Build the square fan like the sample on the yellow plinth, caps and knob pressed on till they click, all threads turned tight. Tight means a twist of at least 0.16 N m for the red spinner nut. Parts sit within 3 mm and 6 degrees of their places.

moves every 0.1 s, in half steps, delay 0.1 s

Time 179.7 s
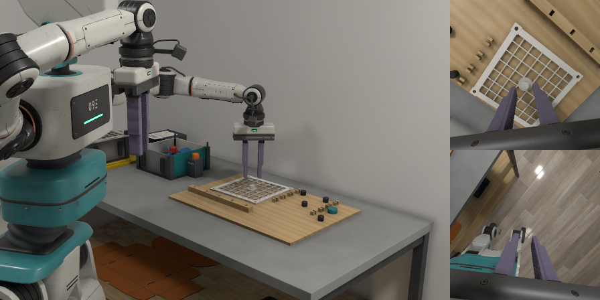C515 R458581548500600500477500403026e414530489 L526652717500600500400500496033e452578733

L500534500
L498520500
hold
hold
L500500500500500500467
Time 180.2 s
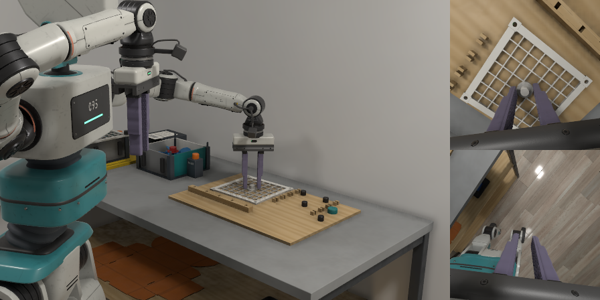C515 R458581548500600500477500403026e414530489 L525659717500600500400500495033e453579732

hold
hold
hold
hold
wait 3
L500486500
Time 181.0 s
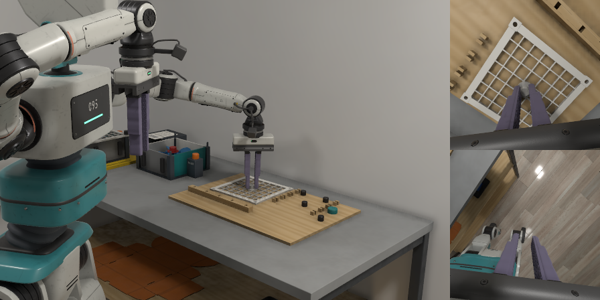C515 R458581548500600500477500403026e414530489 L525659717500600500400500495016e453579732

L500468500
L500438500
L500414500
L500404500
L495410505
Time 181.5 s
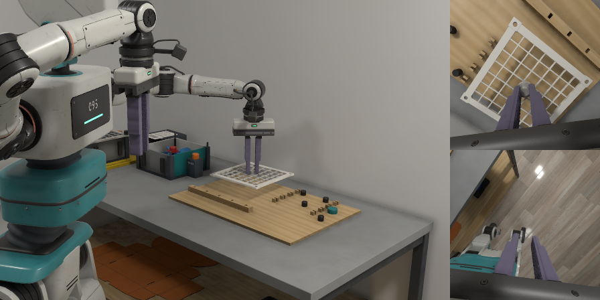C515 R458581548500600500477500403026e414530489 L525641717501600500400501495016e452575733

L475428524
L451448548500502502500
L430464571
L418476583
L411486585
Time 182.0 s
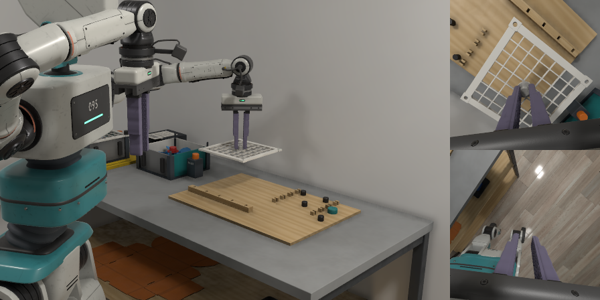C515 R458581548500600500477500403026e414530490 L511627731500600500400500496016e437571740

L411492587500502500500
L411498587e412488514
L411502587e419492508
L411504587e424494502
L413506588502502502500e427492497
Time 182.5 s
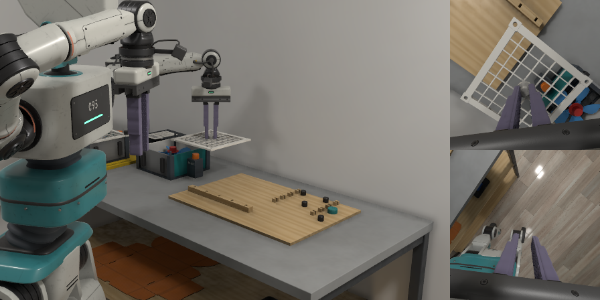C515 R458581548500600500477500403026e414530489 L486627756500600499400500497016e412568743

L415512584e436494494
L423516577e450500495
L445518555e463500493
L468518531
L485510514
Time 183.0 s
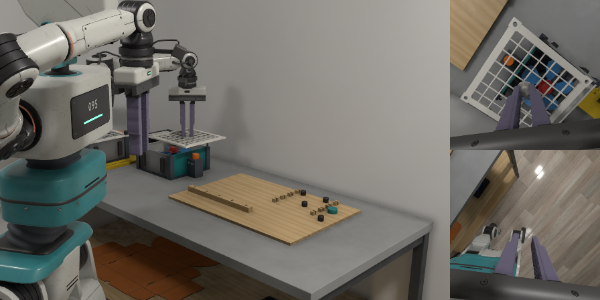C515 R458581548500600500477500403026e414530490 L469631773500600500400500498016e400567742

hold
hold
hold
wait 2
L489500504500502498500
L474502509
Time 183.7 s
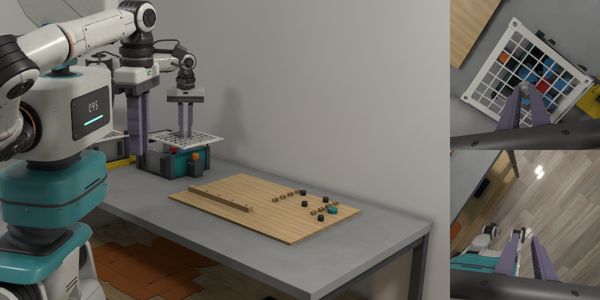C515 R458581548500600500477500403026e414530490 L468632773500600500400500498016e399567742

L454502516
L446504519498500500500
L459510515
L478516508
L491516502
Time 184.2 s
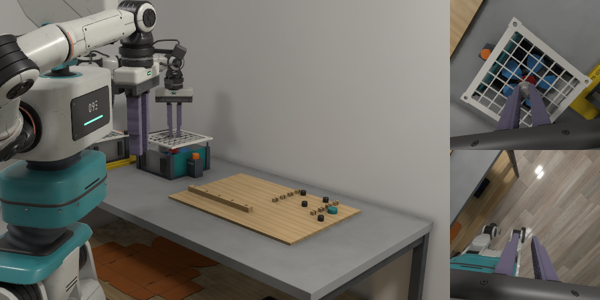C515 R458581548500600500477500403026e414530490 L457633777501600499400501499016e392567740

L500512500
L500506500
L500502500
hold
hold
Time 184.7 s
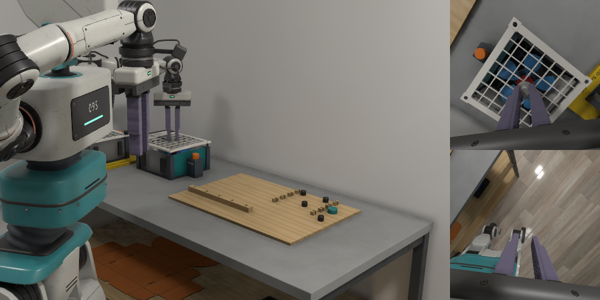C515 R458581548500600500477500403026e414530490 L457636778501600499400501499016e392567740

L500508500e496510499
L500516500
L500518500
L500514500
L500508500
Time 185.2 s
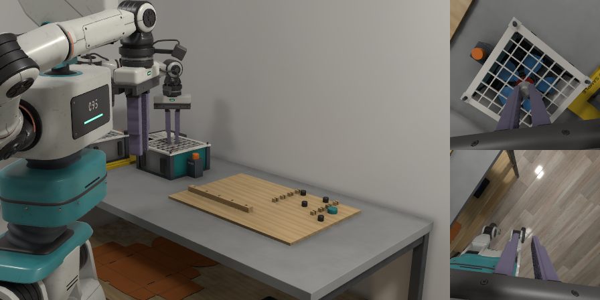C515 R458581548500600500477500403026e414530489 L457639778500600499400500499017e392568740

hold
hold
L500504500500500500511
hold
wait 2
L502498500
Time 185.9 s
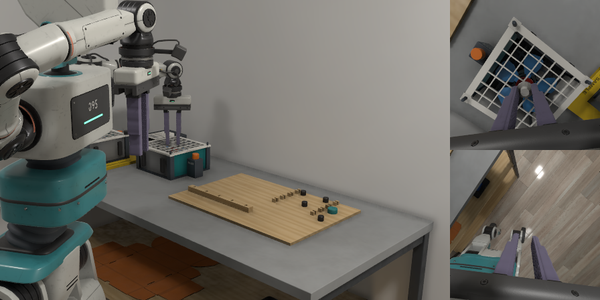C515 R458581548500600500477500403026e414530489 L457640778500600499400500499028e392568740

L500490500
L500478500
L500472500
L500474500
L500484500
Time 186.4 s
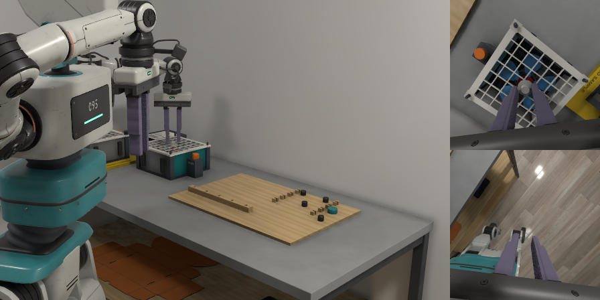C515 R458581548500600500477500403026e414530490 L457635778500600500400500499027e392567740

hold
hold
hold
B500500495
B500500482
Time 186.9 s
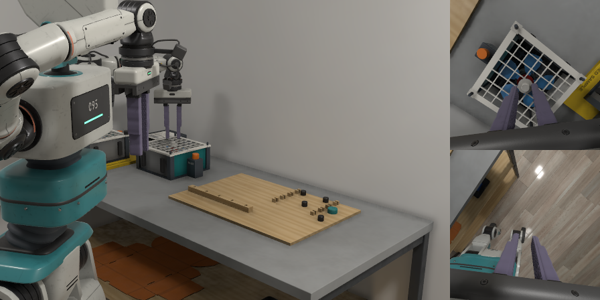C515 R457581548500600500476500403026e413530489 L458634777500600499400500499027e392567740

L500500498 B500500465
R498500498 L503500496 B500500450
B500500441
B500500441
L500500500 B500500449
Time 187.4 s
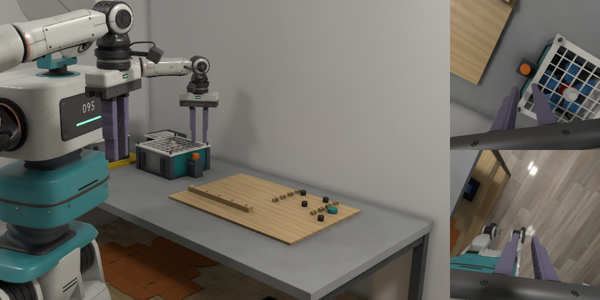C515 R445581536500600500459500409026e390530487 L488634761500600499402500518027e416567737

L500500502 B500500462
B500500480
L498500502
R502500502 L497500504
hold
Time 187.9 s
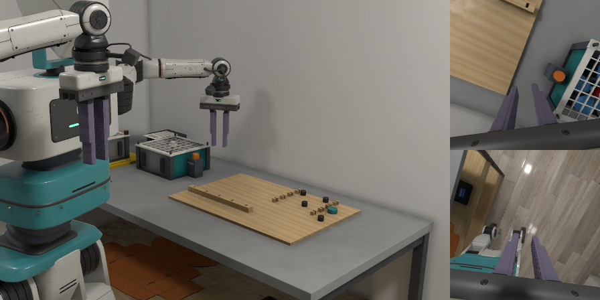C515 R439581532500600500452500412026e382530487 L498634754500600500403500525027e425567734

hold
hold
hold
L510502488500502500500
L525504472500506500500
L548506450500512500500
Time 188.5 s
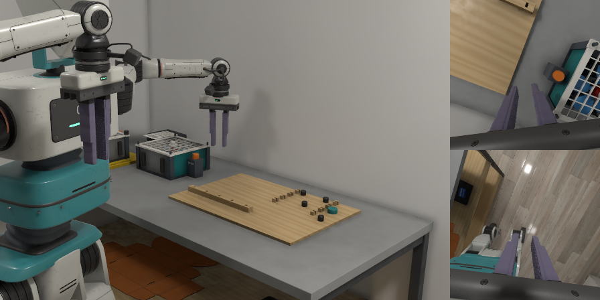C515 R439581532500600500452500412026e382530487 L500634752500600499403500526027e427567734

L566510429500518500500
L576512416500520500500e566512496
L581514413500520500503
L581514411500522500500
L581514411500522500500
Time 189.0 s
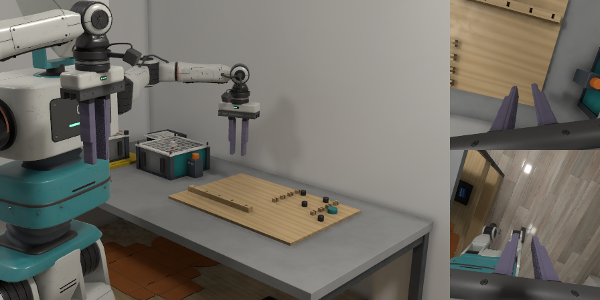C515 R439581532500600500452500412026e382529487 L519637731500600499409500542027e446568732

L581514411500520500500
L581516413500520500500
L581516413500522498500
L581516411500522498500
L581518413500522498500
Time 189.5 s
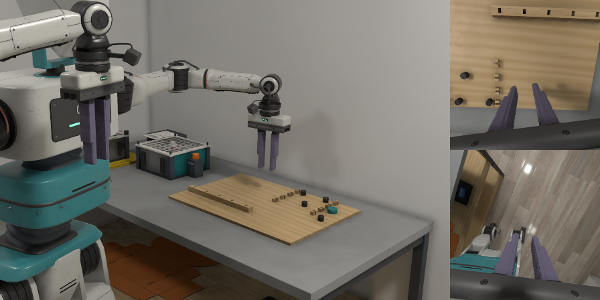C515 R439581532500600500452500412026e382529487 L541641707499600500420499560030e471572721

L581520413500520498500
L576522416500520500500
L569524425500518500500e569510425
L551524446500512498500
L530518469501508496500
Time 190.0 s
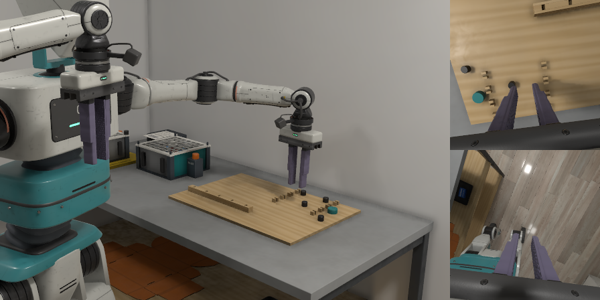C515 R439581532500600500452500412026e382530487 L561647684498600500432499574030e491576702

L512512488
hold
hold
hold
L500510502498500500500
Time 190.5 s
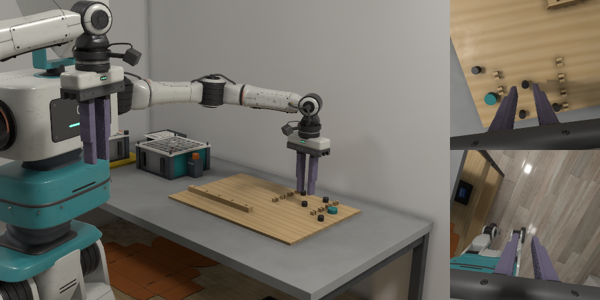C515 R439581532500600500452500412026e382530487 L564650682500600500434500575030e492577701

L498524502
L498536502
L500542500
L500534500
L500522500
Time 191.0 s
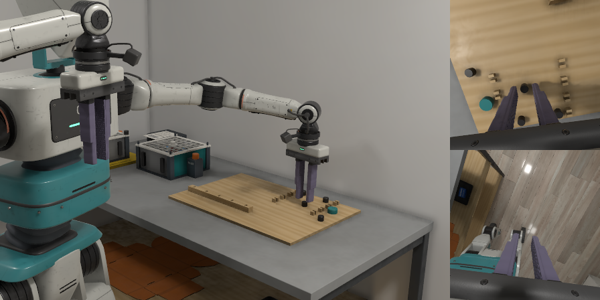C515 R439581532500600500452500412026e382530487 L564658682500600500434500575030e492580700

L500510500
L500504500
hold
L500500500500500500469
hold
hold
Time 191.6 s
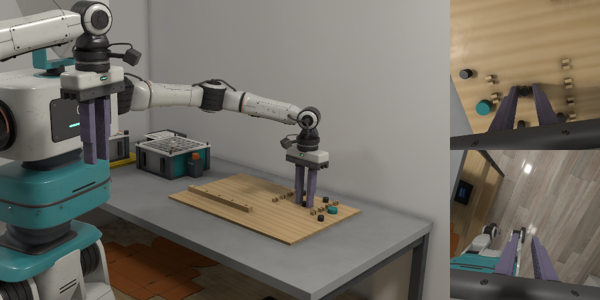C515 R439581532500600500452500412026e382530487 L564660682500600500434500575030e492580700

hold
hold
hold
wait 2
L500486500
L500470500
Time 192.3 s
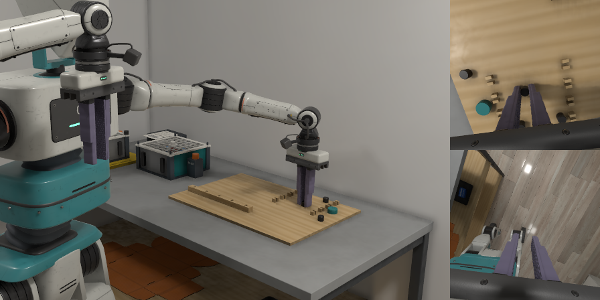C515 R439581532500600500452500412026e382530487 L564659682500600500434500575017e492580700

L500452500
L497440506
L478442529500494500500
L457450555500488502500
L439460580500482502500
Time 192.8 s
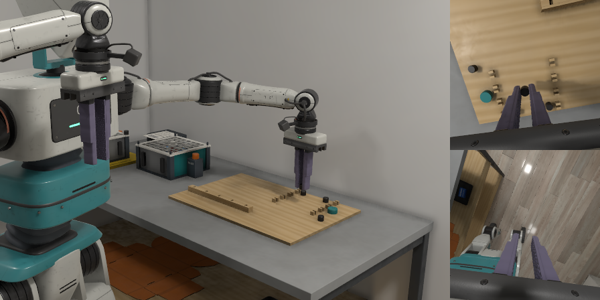C515 R439581532500600500452500412026e382530487 L559644688500600500431500572017e486575708

L428468593500478502500
L423474598500478502500
L423478600500478502500
L423480600500478500500
L423482600500478500500
